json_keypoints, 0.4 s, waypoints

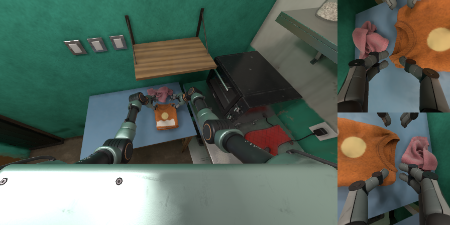R 637 -29 123, 27 56 -78, 90 14 41, 21, tips 0 -19 145, 12 18 147, -12 19 147. L 629 97 124, 43 -38 -82, -90 -14 -41, 21, tips 0 20 145, 12 -18 146, -12 -19 146. Base. Head 0 60. Camera 122 0 866, 50 0 -87, 0 -100 0
{"right": {"points": [604.8, -96.3, 217.1, 619.2, -31.5, 115.1, 655.7, -25.9, 131.9], "thumb": [0.0, -19.3, 145.4], "index": [11.5, 18.1, 146.6], "middle": [-11.5, 18.6, 146.8]}, "left": {"points": [577.0, 142.8, 222.3, 610.5, 94.1, 115.8, 647.6, 100.0, 132.9], "thumb": [0.0, 19.8, 145.3], "index": [11.5, -18.5, 146.2], "middle": [-11.5, -18.5, 146.3]}, "base": [0.0, 0.0, 0.000], "head": [-0.001, 1.048]}

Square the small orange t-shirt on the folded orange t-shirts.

{"right": {"points": [604.2, -96.9, 210.5, 618.7, -31.5, 108.9, 655.7, -25.9, 126.1], "thumb": [0.0, -19.3, 145.1], "index": [11.5, 17.6, 146.3], "middle": [-11.5, 18.3, 146.4]}, "left": {"points": [576.9, 142.5, 214.9, 610.4, 93.8, 108.5, 647.5, 99.7, 125.4], "thumb": [0.0, 20.1, 145.4], "index": [11.5, -18.4, 146.2], "middle": [-11.5, -17.6, 146.8]}, "base": [-0.1, 0.0, 0.000], "head": [-0.003, 1.049]}
